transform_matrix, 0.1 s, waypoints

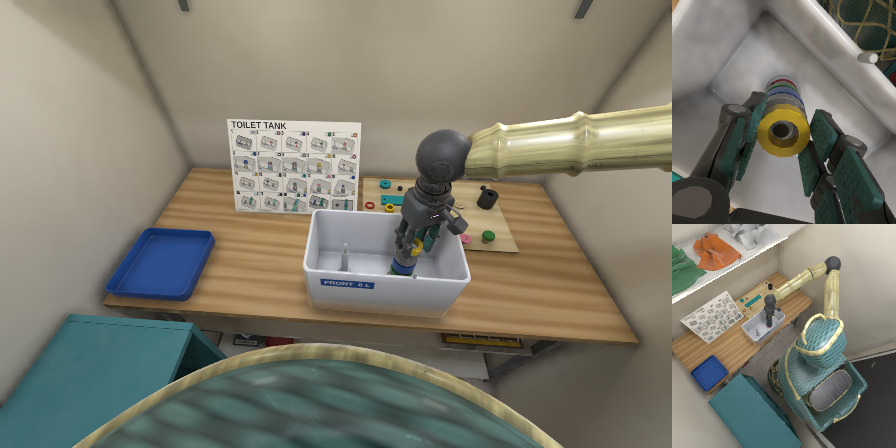R 536 -52 203, 0 0 -100, -57 82 0, 41. Base. Camera 126 20 703, 63 17 -75, 26 -97 0
matrix: -0.820 -0.572 -0.001 0.536 -0.572 0.820 -0.004 -0.052 0.003 -0.003 -1.000 0.203; gripper: 0.041
base: 0.000 0.000 0.000

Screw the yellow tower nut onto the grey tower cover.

matrix: -0.823 -0.567 0.000 0.542 -0.567 0.823 -0.005 -0.047 0.003 -0.004 -1.000 0.198; gripper: 0.031
